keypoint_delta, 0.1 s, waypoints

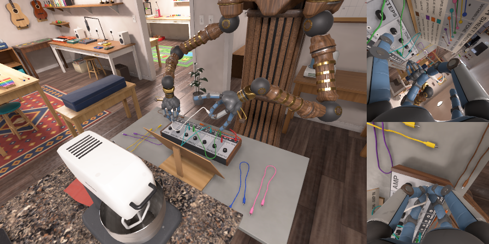R -146 778 1110, -1 100 -1, 89 1 45, 4, tips 0 -12 178, 11 0 178, 1 12 178, -14 1 179. L 90 577 839, -80 58 15, -19 0 -98, 4, tips 0 11 163, 116 0 177, 0 -13 163, -116 0 177. Base. Camera 879, -5 59 80, 100 9 0

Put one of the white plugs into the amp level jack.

R502505499503500501495500497t500529479i463500469m499460468r540499468 L500500500501500504500500495t500476475i499500500m500534463r501500500 B500500500
